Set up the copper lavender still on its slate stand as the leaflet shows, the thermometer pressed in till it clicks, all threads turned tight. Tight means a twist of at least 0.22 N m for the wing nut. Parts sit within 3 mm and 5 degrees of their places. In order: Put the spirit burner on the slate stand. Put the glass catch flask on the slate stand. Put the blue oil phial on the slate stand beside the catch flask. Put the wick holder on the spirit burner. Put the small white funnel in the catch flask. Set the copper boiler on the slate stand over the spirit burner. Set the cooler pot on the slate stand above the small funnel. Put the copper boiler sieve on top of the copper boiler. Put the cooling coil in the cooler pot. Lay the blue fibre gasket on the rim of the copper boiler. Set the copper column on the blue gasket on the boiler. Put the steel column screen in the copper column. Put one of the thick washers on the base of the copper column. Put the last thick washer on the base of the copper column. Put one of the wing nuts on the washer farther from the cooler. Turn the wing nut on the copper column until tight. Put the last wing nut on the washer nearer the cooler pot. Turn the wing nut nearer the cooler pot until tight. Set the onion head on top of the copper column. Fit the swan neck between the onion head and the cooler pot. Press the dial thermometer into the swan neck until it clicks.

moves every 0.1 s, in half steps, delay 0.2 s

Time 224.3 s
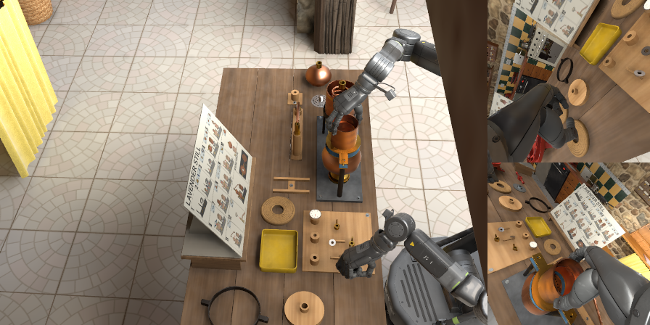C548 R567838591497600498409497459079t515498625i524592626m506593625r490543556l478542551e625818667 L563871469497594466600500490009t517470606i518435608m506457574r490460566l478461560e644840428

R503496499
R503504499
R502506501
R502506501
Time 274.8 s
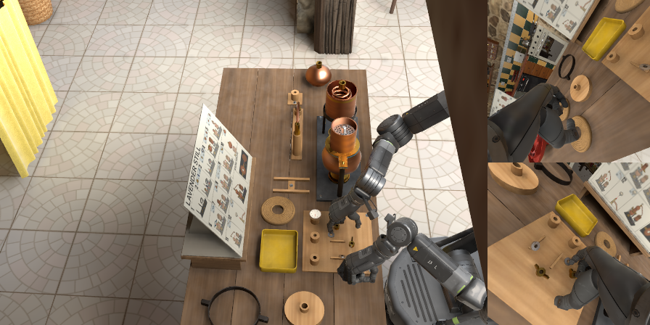C548 R564898531517599501402517490050t515502624i515590626m507544574r490540566l479539559e612862605 L564870464497594466600500492014t517473606i518432608m506456574r490460566l478461560e646838426

hold
R502502505
R501502507i501501499
R502502510
R502500510
R502500510i499501500
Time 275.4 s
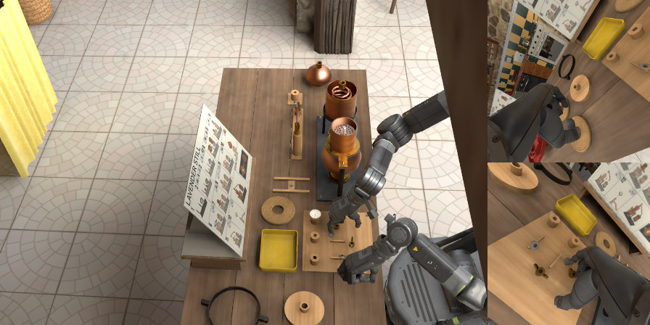C548 R564899532517599501402517490050t515502624i516591625m507544574r490540566l479539559e612862605 L564870464497594466600500492014t517473606i518432608m506456574r490460566l478461560e646838426

R503500508
hold
hold
hold
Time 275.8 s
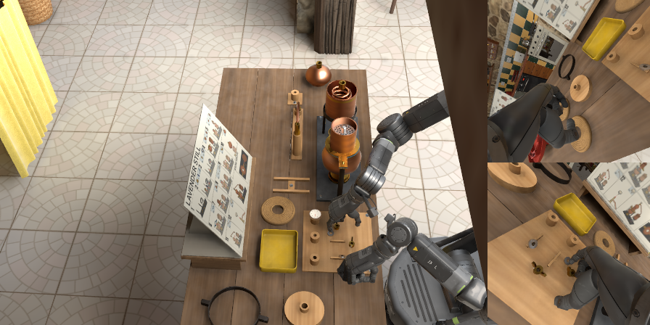C548 R564899533517599501402517490050t515502624i515592625m507544574r490540566l479539559e613862606 L564870464497594466600500492014t517473606i518432608m506456574r490460566l478461560e646838426

hold
R501490503t500504497i500493493
R499480502500504500500t500509491i500488485
R493466496500514504500t501512483i501488483
R488464489502524510500t500509486i501490489
R482472484503534515500t501510491i502490496
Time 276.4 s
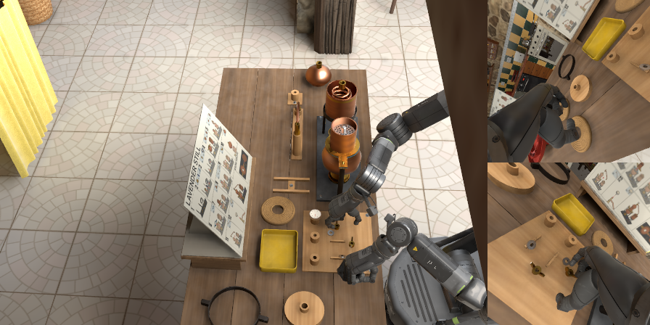C548 R563895533516599501401516495035t516511616i515579612m507544574r490540566l479539559e612861605 L564870465497594466600500492014t517473606i518432608m506456574r490460566l478461560e646838426

R476486481502542517500t500510496i501490499
R472496481502542517500t501510499i501495500
R471504487501538514500t500503499i500497500
R474514498502526510500
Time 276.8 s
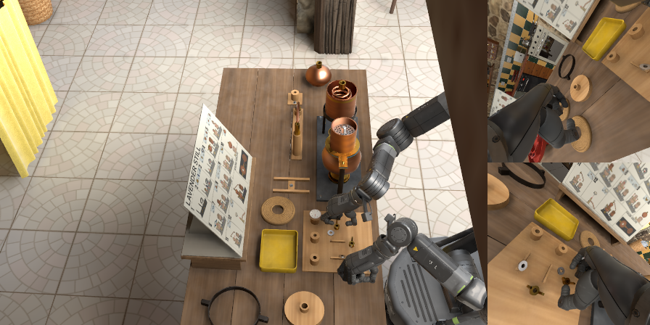C548 R557892529504600500403504525017t517524607i517569608m507544574r490540566l479539559e611859595 L564870464497594466600500492014t517473606i518432608m506456574r490460566l478461560e646838426

R482524509502512505500
R491524513501504503500
R497520514t501502500i501496499m500500499
R500510509t500501500i500500499m500500501
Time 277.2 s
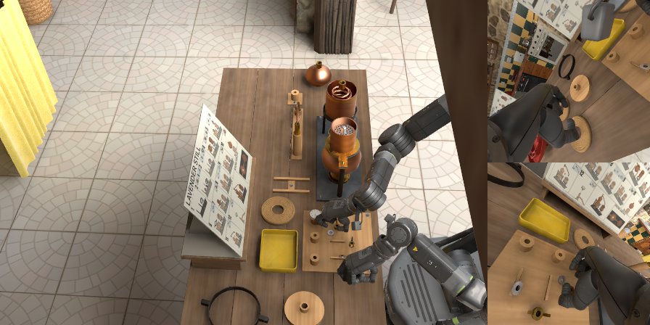C548 R553897530501600500406500534017t516523606i517568608m507544574r490540566l479539559e612860591 L564870464497594466600500492014t517473606i518432608m506456574r490460566l478461560e646838426

Rt500501500i500499499m499500500
Rt500502500i499502500
Ri500501501
hold
R501502503
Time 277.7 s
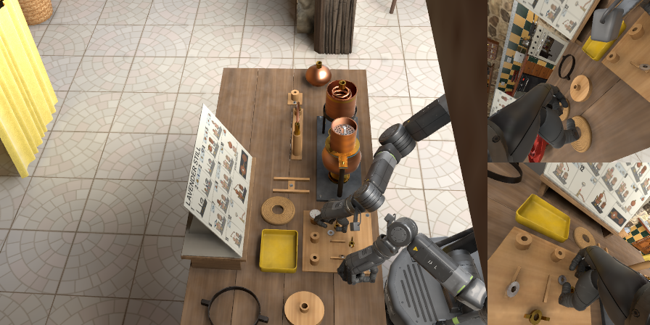C548 R553898530500600500406500534014t517526606i517567608m506544574r490540566l479539559e612860592 L564870464497594466600500492014t517473606i518432608m506456574r490460566l478461560e646838426

R501512503
R503522504e501504503
R504530502e504504502
R502528501
R502520501
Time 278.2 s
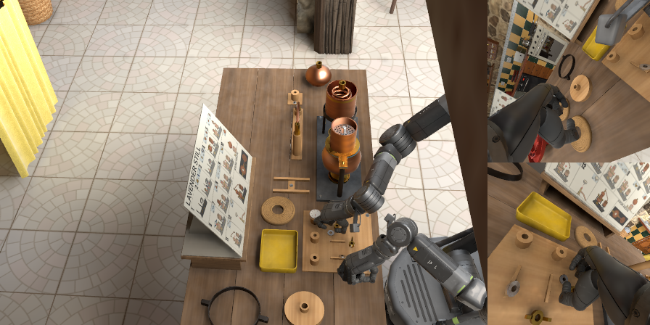C548 R553901531500600501406500534014t517526606i517568608m506544574r490540566l479539559e613861593 L564871464498594466600500492014t517473606i518432608m506456574r490460566l478461560e646838426

R502510501
hold
hold
hold
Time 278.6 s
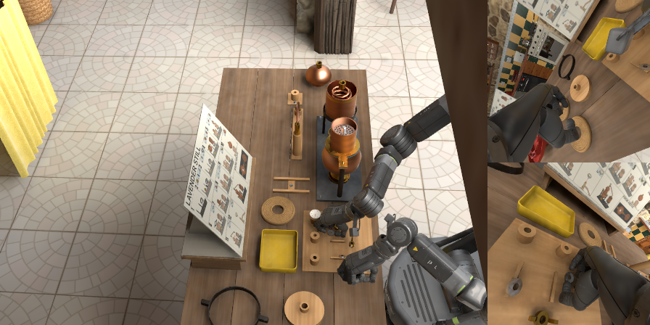C548 R553906530500600500406500534014t517526606i517568608m506544574r490540566l479539559e614862592 L564870464497594466600500492014t517473606i518432608m506456574r490460566l478461560e646838426

hold
hold
R502500501
R502502501
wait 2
Rt500505500i500495500
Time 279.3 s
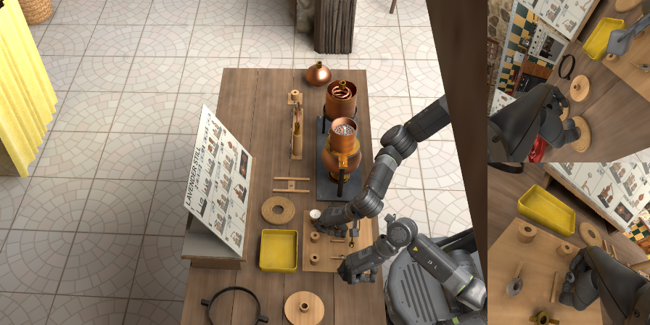C548 R553906530500600500406500534014t517526606i517568608m506544574r490540566l479539559e614862592 L564870464497594466600500492014t517473606i518432608m506456574r490460566l478461560e646838426

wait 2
Rt501502500i501495500
Rt500498499i500499499
Rt501500498i501496498m501500498r500500498l500500498
R501500503t500501498m501500497r500500497
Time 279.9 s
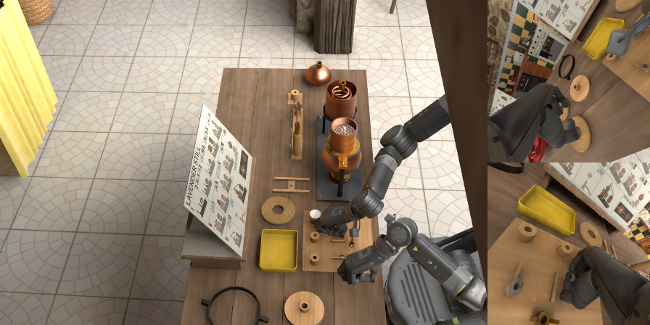C548 R553906530500600500406500534008t517530607i518563608m506544574r490540566l479539559e614862592 L564870464497594466600500492014t517473606i518432608m506456574r490460566l478461560e646838426

Rt500503499l500500497
Rm500500497r500500497
R501500503m500500497r500500497l500500498
Rm500500497l500501498
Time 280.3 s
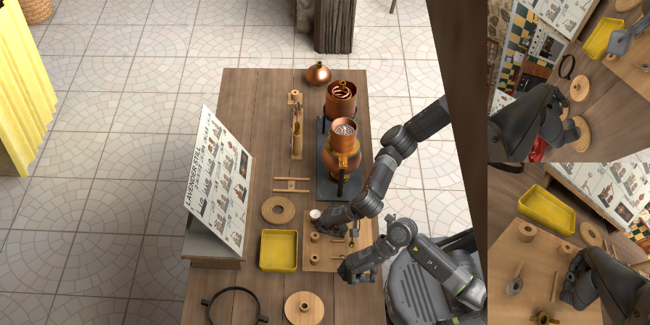C548 R553906530500600500406500534008t517530606i518563607m507544570r490540563l479540556e614862592 L564870464497594466600500492014t517473606i518432608m506456574r490460566l478461560e646838426

Ri500496499m500500497r500500497l500501498
hold
Rm500500497r499501498l500501498
hold
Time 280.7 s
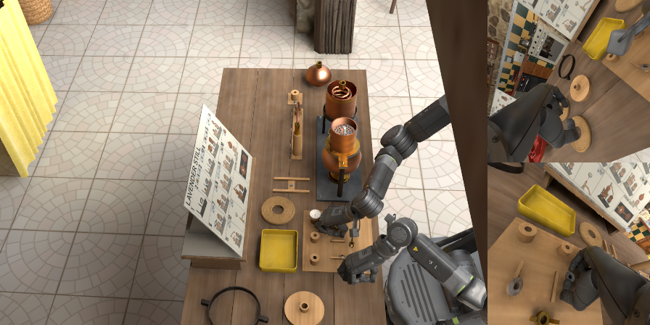C548 R553906530500600500406500534008t517530606i518563607m507544566r490541559l478541554e614862592 L564870464497594466600500492014t517473606i518432608m506456574r490460566l478461560e646838426

hold
Rm500501499r500501499
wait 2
R503488504
R503472504
R502444505499498502500
